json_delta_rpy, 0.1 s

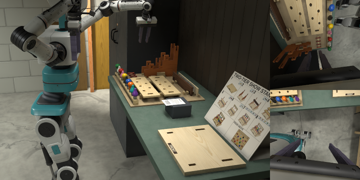R 180 -320 371, 0 0 -100, 0 -100 0, 128. L 549 255 310, -8 34 -94, -97 -22 0, 36. Base. Camera 390 -1818 786, 5 93 -37, 100 -4 2

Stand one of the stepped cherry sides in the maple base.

{"left": {"position": {"x": 5.4, "y": 5.3, "z": -5.9}, "rotation": {"roll": 1.1, "pitch": 0.0, "yaw": -4.1}}}
